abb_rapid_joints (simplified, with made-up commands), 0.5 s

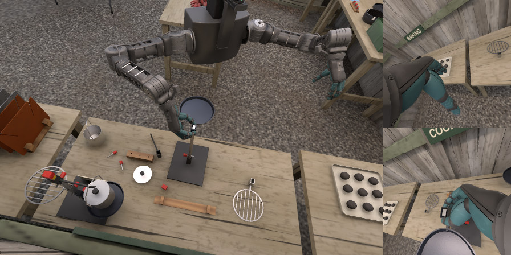R joints 108 81 -92 104 -78 60 -100, 563 -337 380, 15 79 -59, 80 -45 -40, 24, tips 13 28 124, 24 64 125, 7 71 124, -10 43 56. L joints 81 59 -46 104 69 -97 35, 556 324 418, 0 0 -100, -100 0 0, 96, tips 15 12 123, 21 -106 124, 4 -106 125, -13 -107 122. Torso joints 240. Base. Camera 954 -528 1063, -49 23 -84, 33 94 7
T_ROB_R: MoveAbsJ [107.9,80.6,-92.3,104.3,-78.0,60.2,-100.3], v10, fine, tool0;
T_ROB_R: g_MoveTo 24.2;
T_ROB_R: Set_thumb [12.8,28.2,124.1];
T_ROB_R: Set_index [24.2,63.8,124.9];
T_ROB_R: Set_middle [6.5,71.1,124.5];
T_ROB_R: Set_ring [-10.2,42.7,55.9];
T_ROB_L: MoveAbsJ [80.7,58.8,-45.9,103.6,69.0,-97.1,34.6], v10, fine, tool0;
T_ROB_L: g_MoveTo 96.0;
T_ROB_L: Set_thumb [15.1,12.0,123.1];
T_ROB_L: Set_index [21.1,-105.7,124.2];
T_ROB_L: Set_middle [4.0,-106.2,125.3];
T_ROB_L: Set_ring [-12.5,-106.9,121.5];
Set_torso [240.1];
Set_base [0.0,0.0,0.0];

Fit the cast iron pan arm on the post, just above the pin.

T_ROB_R: MoveAbsJ [99.0,82.8,-95.7,106.5,-80.5,49.7,-103.2], v200, fine, tool0;
T_ROB_R: g_MoveTo 9.2;
T_ROB_R: Set_thumb [19.1,64.2,108.3];
T_ROB_R: Set_index [21.2,46.3,118.8];
T_ROB_R: Set_middle [5.6,55.8,119.3];
T_ROB_R: Set_ring [-10.1,41.9,56.5];
T_ROB_L: MoveAbsJ [80.7,58.8,-46.0,103.6,69.0,-97.1,34.6], v10, fine, tool0;
